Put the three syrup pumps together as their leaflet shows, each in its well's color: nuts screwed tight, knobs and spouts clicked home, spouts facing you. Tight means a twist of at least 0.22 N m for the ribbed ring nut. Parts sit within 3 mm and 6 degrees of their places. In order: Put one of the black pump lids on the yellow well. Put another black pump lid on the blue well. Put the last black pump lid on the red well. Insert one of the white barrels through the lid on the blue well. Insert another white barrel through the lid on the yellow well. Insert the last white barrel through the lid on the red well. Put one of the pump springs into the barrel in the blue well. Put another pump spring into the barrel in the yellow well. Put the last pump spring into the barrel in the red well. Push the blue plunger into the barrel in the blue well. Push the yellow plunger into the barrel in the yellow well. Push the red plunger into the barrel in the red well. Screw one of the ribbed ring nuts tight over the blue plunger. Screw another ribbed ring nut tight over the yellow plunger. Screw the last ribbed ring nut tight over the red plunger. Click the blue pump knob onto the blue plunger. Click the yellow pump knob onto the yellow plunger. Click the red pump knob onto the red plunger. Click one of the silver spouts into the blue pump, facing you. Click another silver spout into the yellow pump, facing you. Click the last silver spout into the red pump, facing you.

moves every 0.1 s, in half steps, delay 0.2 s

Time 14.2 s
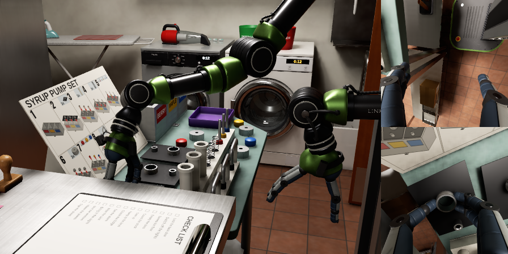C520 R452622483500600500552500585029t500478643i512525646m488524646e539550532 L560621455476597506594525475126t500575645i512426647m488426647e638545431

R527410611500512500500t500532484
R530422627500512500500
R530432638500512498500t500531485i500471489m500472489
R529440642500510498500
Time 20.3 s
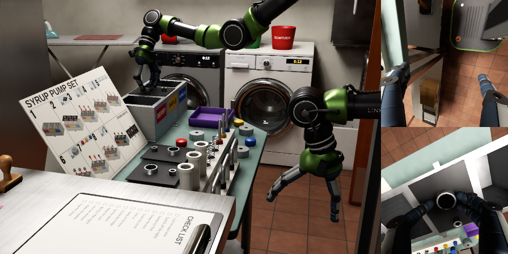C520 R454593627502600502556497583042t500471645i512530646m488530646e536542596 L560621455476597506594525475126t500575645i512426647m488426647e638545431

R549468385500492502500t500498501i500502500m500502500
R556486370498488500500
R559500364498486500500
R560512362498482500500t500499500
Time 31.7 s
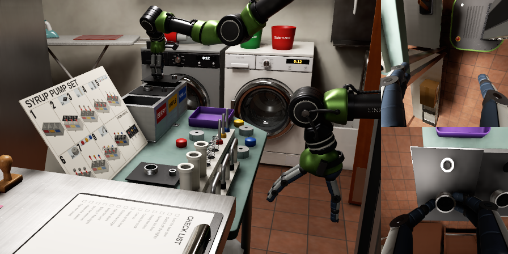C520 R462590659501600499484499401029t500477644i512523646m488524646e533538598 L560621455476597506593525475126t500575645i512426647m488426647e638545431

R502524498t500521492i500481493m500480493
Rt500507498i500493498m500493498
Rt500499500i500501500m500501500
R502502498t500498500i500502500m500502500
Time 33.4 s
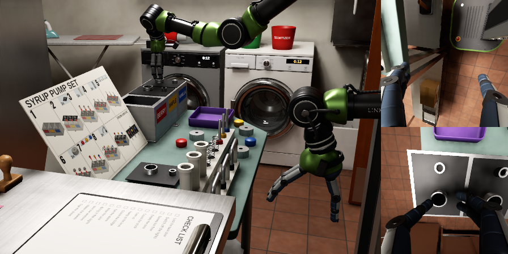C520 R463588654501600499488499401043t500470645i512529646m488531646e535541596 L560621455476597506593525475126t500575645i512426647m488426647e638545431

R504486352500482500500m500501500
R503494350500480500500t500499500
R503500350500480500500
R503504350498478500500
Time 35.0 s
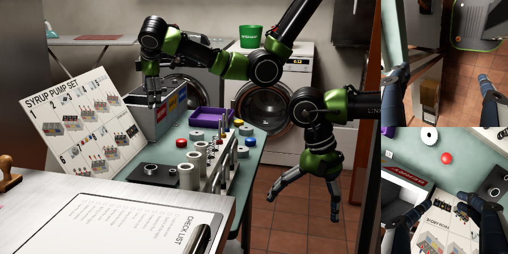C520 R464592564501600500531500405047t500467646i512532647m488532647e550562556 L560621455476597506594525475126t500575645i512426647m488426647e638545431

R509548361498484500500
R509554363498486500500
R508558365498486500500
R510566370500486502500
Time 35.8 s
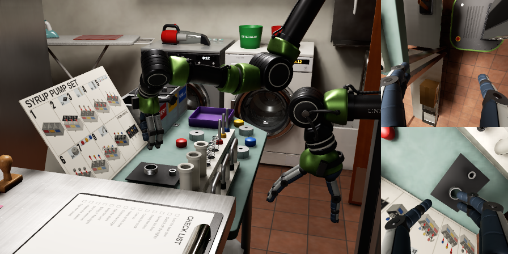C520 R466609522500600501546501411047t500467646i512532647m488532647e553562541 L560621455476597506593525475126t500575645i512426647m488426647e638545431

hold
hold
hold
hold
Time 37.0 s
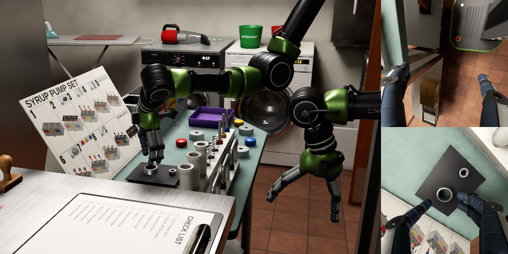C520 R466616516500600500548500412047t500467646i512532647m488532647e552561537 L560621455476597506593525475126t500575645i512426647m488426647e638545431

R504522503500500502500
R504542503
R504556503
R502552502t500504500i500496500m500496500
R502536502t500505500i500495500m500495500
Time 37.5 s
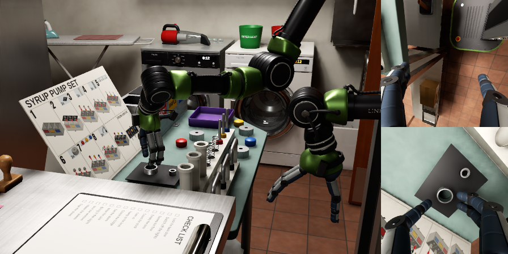C520 R466618516500600500548500412047t500467646i512532647m488532647e553561538 L560621455476597506593525475126t500575645i512426647m488426647e638545431

R502520500t500505500i500495500m500495500
R502508500t500505500i500495500m500495500
Rt500505500i500495500m500495500
Rt500513496i500490497m500490497
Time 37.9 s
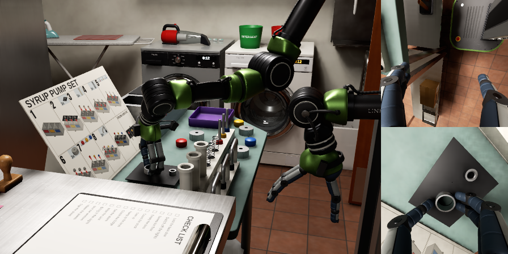C520 R466625516500600500548500412039t500471646i512528647m488527647e552561538 L560621455476597506593525475126t500575645i512426647m488426647e638545431

Rt500530486i500477491m500477491
Rt500539477i500469486m500468486
Rt500535482i500473489m500472489
R502496502t500533484
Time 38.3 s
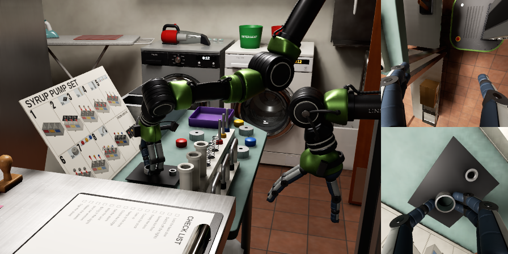C520 R466626516500600500548500412030t500476645i512523646m488524646e552561538 L560621455475597506593525475126t500575645i512426647m488426647e638545431

R501478504t500532484
R500452510i500473490
R499418530t500531485
R500392555500504500500
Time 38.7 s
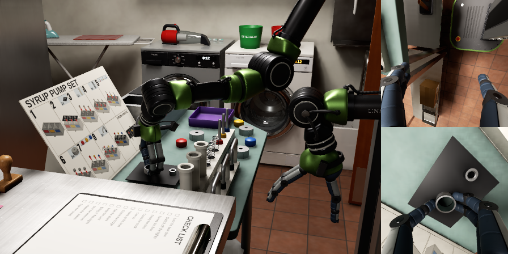C520 R466625516500600500548500412029t500477644i512523646m488524646e553561538 L560621455476597506593525475126t500575645i512426647m488426647e638545431

R502382580500508500500
R502384598500510500500t500530486i500474490m500473490
R504394613500512500500t500529487
R504402623500514500500i500475491
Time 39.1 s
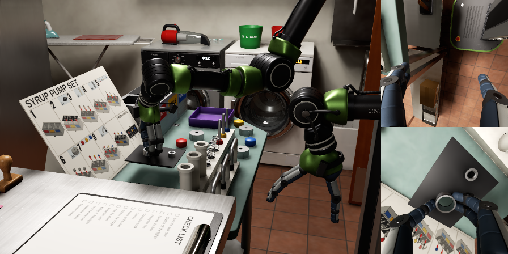C520 R466611522499600500547500411029t500477644i512523646m488524646e554562541 L560621455476597506593525475126t500575645i512426647m488426647e638545431

R505414631500516498500t500528487m500474490
R505424639502516498500
R504434643502514498500
R502442647502514500500
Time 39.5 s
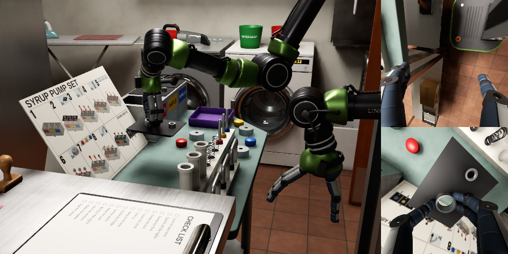C520 R466595540499600499540500408029t500477644i512523646m488524646e553563547 L560621455476597506593525475126t500575645i512426647m488426647e638545431

R499452650500512500500
R495460652500510500500
R485470652500508500500
R475476650502504500500
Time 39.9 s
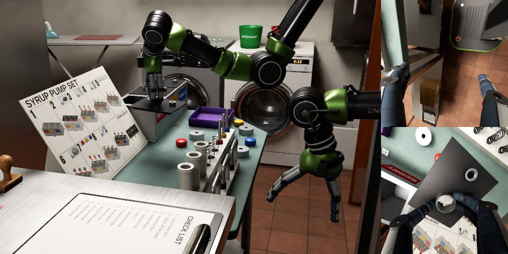C520 R466586563500600500533500406029t500477644i512523646m488524646e551563554 L560621455476597506593525475126t500575645i512426647m488426647e638545431

R456488642502496500500
R440498629502486500500t500527488i500476490
R421512599500476500500
R413524567500470500500
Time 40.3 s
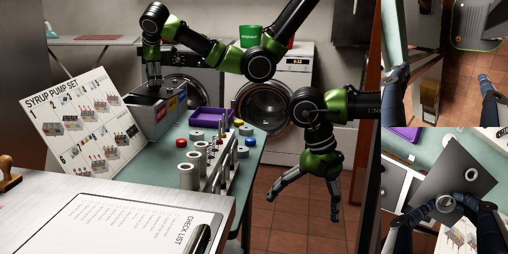C520 R462582586500600500531500405029t500477644i512523646m488524646e547560563 L560621455476597506593525475126t500575645i512426647m488426647e638545431

R423536533500472500500
R443540512502478502500
R468532498
R487518496
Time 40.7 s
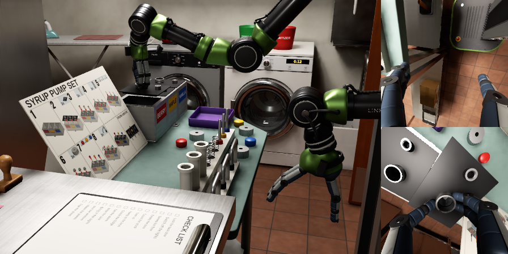C520 R449586599501600499543499410029t500477644i512523646m488524646e538554569 L560621455476597506594525475126t500575645i512426647m488426647e638545431

hold
hold
hold
hold
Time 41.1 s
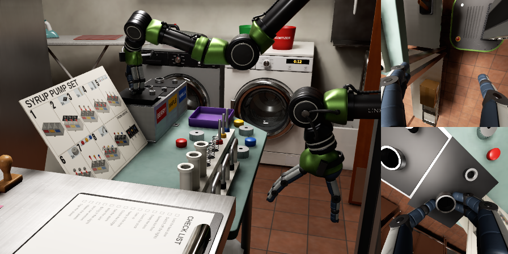C520 R445590599500600500548500412029t500477644i512523646m488524646e537552570 L560621455475597506593525475126t500575645i512426647m488426647e638545431

hold
hold
R502496498
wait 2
R502504500496502497500
R504510501495504495500
R504518503
R504522501
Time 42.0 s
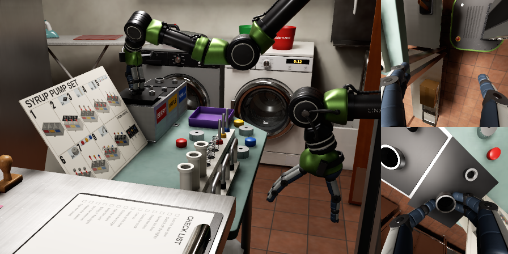C520 R445590599500600500548500412029t500477644i512523646m488524646e537552569 L560621455476597506593525475126t500575645i512426647m488426647e638545431

R502524500
R502524500t500521492i500481493m500480493
R502518500t500507498i500493498m500493498
Rt500499500i500501500m500501500
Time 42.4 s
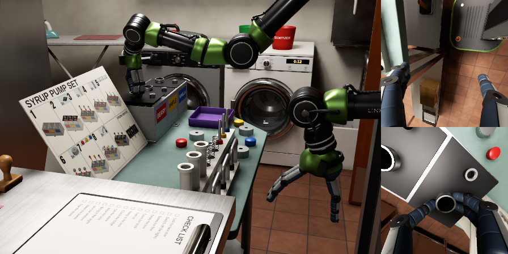C520 R445593599502600498547497412029t500477644i512523646m488524646e536552570 L560621455476597506593525475126t500575645i512426647m488426647e638545431

R502502498t500498500i500502500m500502500
Rt500497500i500503500m500503500
Rt500496500i500504500m500504500
hold
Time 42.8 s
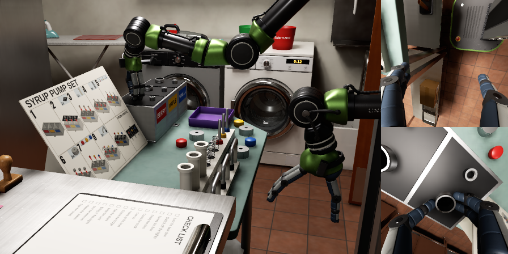C520 R445595599502600498546498411033t500475644i512525646m488526646e536552570 L560621455475597506593525475126t500575645i512426647m488426647e638545431

Rt500497500m500503500
Rt500497500m500503500
R504498501t500497501
R504482499
R507462493
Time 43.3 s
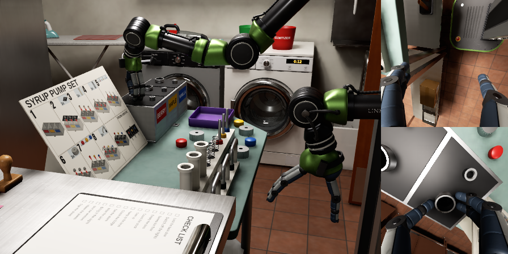C520 R445595599502600498546497411040t500472643i512529646m488530646e536552570 L560621455476597506593525475126t500575645i512426647m488426647e638545431

R515440474500496500500i500501500m500499500
R529430450500492500500m500500501
R547436421500488500500t500499501
R559448399502484500500t500497501i500503501m500502501
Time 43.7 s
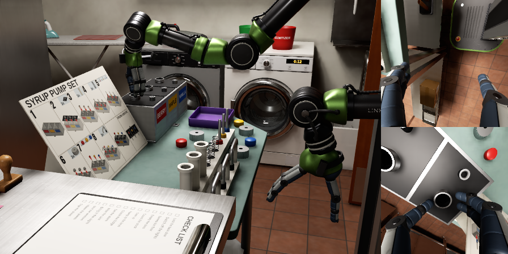C520 R446590597502600498547497412043t500470645i512529646m488531646e537552570 L560621455476597506594525475126t500575645i512426647m488426647e638545431

R570464383502478500500t500497501m500502500
R573474377502476500500i500503500
R577484376500474500500
R578490374500474500500t500499500
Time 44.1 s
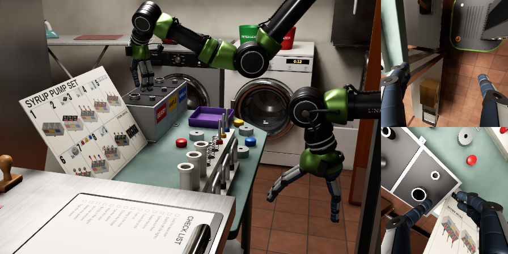C520 R455582582501600499555499416048t500467646i512532647m488532647e542557564 L560621455476597506593525475126t500575645i512426647m488426647e638545431

R578496374500476500500
R578500374500476500500
R580502374500478500500
R578506374500480500500
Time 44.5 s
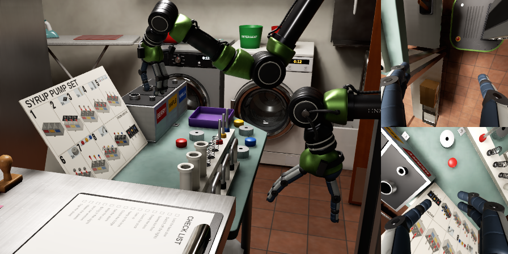C520 R467580563501600500566500425049t500466646i512533646m488533647e553564556 L560621455476597506594525475126t500575645i512426647m488426647e638545431

R578510374498480500500
R577512376498482500500
R577516376498482500500
R577520376500482500500
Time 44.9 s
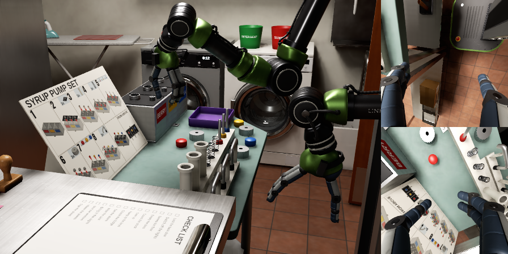C520 R479581543500600500574500433050t500466646i512533646m488533647e562568551 L560621455476597506594525475126t500575645i512426647m488426647e638545431

R576522376500482500500
R575528377500482500500
R573534379498484500500
R569540387498484500500
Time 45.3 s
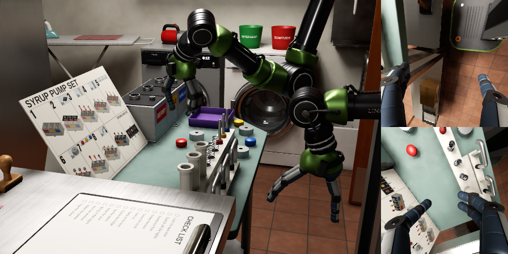C520 R490584523500600501580501440050t500466646i512533646m488533647e571571547 L560621455476597506593525475126t500575645i512426647m488426647e638545431

R555542408498488500500
R540542434498490500500
R523530464
hold
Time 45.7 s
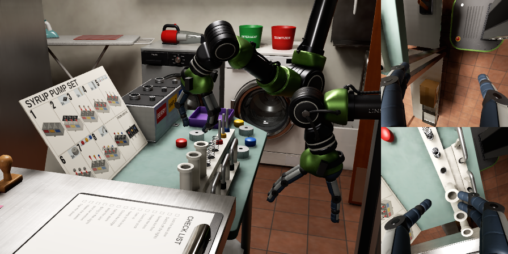C520 R500591507500600501585501447050t500466646i512533646m488533647e577572544 L560621455475597506593525475126t500575645i512426647m488426647e638545431

hold
hold
hold
hold
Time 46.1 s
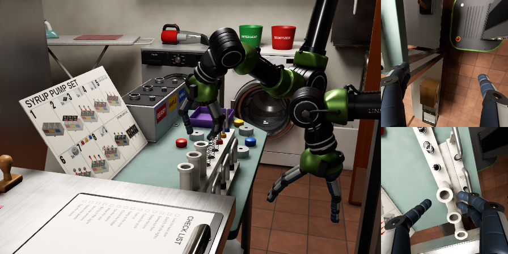C520 R502593503500600500585500448050t500466646i512533646m488533647e579572544 L560621455475597506593525475126t500575645i512426647m488426647e638545431

hold
R502500502
hold
R501500504
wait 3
R500520502
R500538502
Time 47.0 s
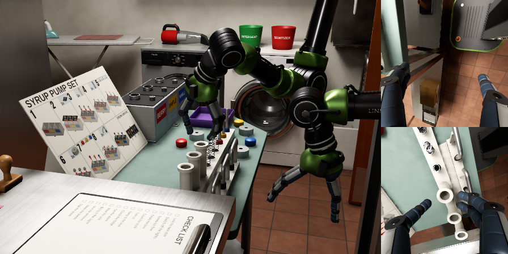C520 R502594504500600500585500448050t500466646i512533646m488533647e579572544 L560621455475597506593525475126t500575645i512426647m488426647e638545431

R500550502
R500546500t500504500i500496500m500495500
R500532500t500511500i500489500m500489500
R500518500t500513497i500491498m500490498
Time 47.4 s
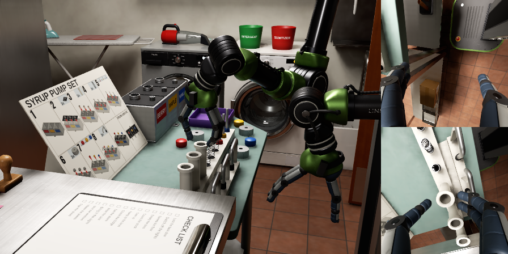C520 R502599504500600500586500448049t500466646i512533646m488533647e580573545 L560621455475597506593525475126t500575645i512426647m488426647e638545431

Rt500502500i500498500m500497500
R502504502t500503499i500498500m500497499
Rt500520493i500484496m500484495
Rt500537481i500471489m500471488
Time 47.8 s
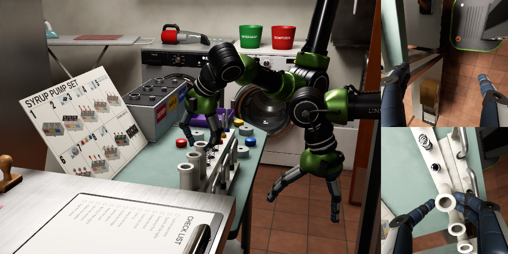C520 R502602503500600500586500448034t500474645i512526646m488525646e581573546 L560621455475597506593525475126t500575645i512426647m488426647e638545431

Rt500541474i500465484m500465484
Rt500537478i500467485m500467485
R500496500t500533482i500469487m500469487
R500478502t500532484i500470488
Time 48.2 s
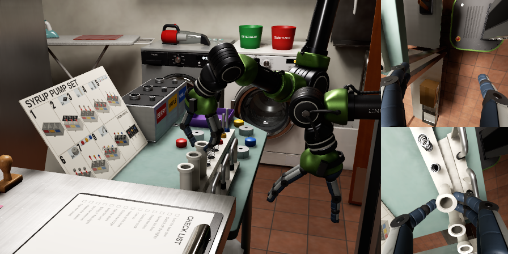C520 R502602504500600500586500448027t500479643i512524646m488524646e581573546 L560621455475597506593525475126t500575645i512426647m488426647e638545431

R500456502t500531484m500470488
R499434504i500471488
R496420511500504500500m500471488
R487410536500508500500t500530484
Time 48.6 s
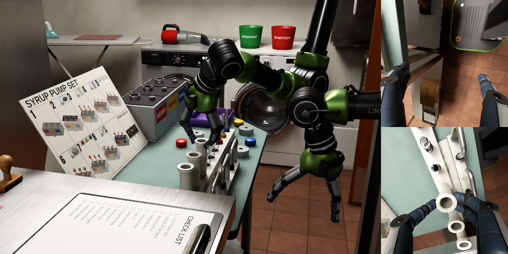C520 R502599504500600500586500448028t500479643i512524646m488524646e580573545 L560621455475597506593525475126t500575645i512426647m488426647e638545431

R478408565500512500500t500530485
R471412594500514500500
R465420614500516500500
R463430627502518500500
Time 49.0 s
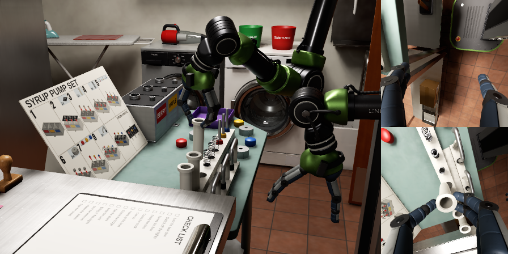C520 R500585509500600500583500445028t500479643i512524646m488524646e576572544 L560621455475597506593525475126t500575645i512426647m488426647e638545431

R462436633502518500500
R463442638502518500500
R464446640502518500500
R464450642502518500500
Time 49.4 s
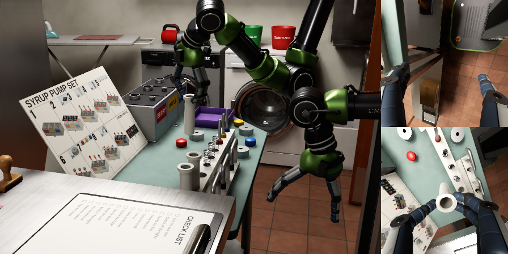C520 R494574528500600500578500437028t500479643i512524646m488524646e571571546 L560621455475597506593525475126t500575645i512426647m488426647e638545431

R466454642500518500500
R466458644500518500500
R465460646502518500500
R465464646502518500500
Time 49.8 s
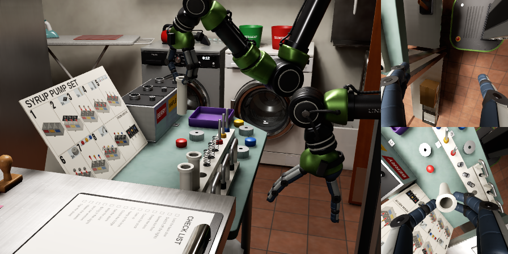C520 R488567550500600499571500430028t500479643i512524646m488524646e564569551 L560621455475597506593525475126t500575645i512426647m488426647e638545431

R467466647502518500500
R467468647502518500500
R469472647502518500500
R469474647502518500500
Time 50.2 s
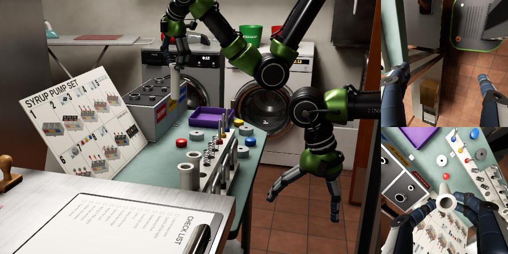C520 R482561573500600500564499423028t500479643i512524646m488524646e556566558 L560621455475597506593525475126t500575645i512426647m488426647e638545431

R469476649500518502500t500529486
R469478649500518502500
R471480649500518502500
R471484649502518500500
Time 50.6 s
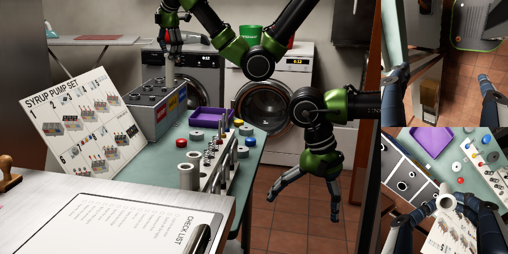C520 R476558596500600500557499418028t500479643i512524646m488524646e549561568 L560621455475597506593525475126t500575645i512426647m488426647e638545431

R471486649502518500500
R471490649502518500500
R471494647502518502500
R471500647502518502500
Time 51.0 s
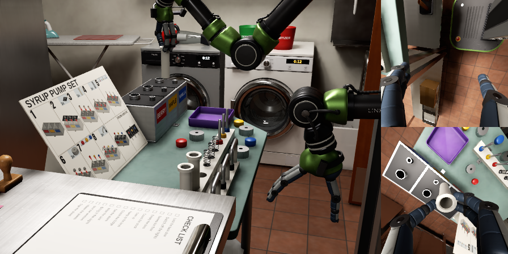C520 R471555619501600499548499412028t500479643i512524646m488524646e542555579 L560621455475597506593525475126t500575645i512426647m488426647e638545431

R471506647502518502500
R472518643502518500500
R471528635502516500500
R479538604502514500500
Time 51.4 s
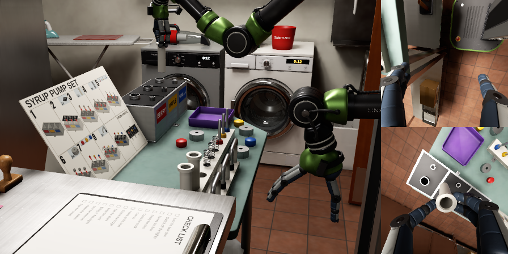C520 R466556642500600499540499408028t500479643i512524646m488524646e538547590 L560621455475597506593525475126t500575645i512426647m488426647e638545431

R485542570502510502500
R493532537
R497518516
hold
